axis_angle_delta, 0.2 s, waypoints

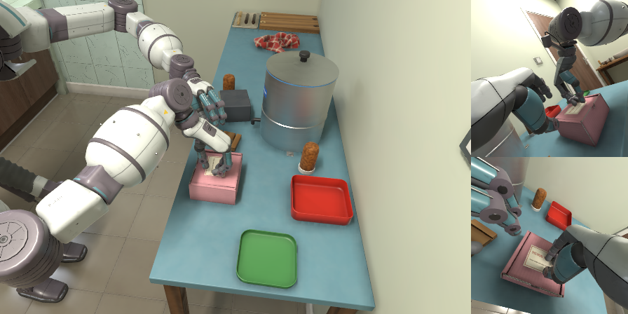R 795 -12 90, -9 1 -100, 99 -12 -9, 15, tips 22 41 153, 29 78 156, 6 74 154. L 776 123 142, 46 -56 -69, -47 51 -72, 55, tips 21 -20 153, 30 -96 154, 6 -96 154. Base. Camera 916 -685 759, -6 73 -68, 99 11 4

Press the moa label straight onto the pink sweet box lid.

right position: 0.3 1.5 -0.5; rotation: -0.29 0.94 0.17 0.6; gripper: 1.6; thumb: 0.0 0.0 0.0; index: 0.1 0.2 0.0; middle: 0.0 0.1 0.0
left position: -1.8 2.3 2.5; rotation: 0.68 0.43 0.60 6.6; gripper: 6.0; thumb: 0.0 0.3 0.0; index: 0.0 -0.2 0.0; middle: 0.0 -0.2 0.0
base: -0.1 0.0 0.0
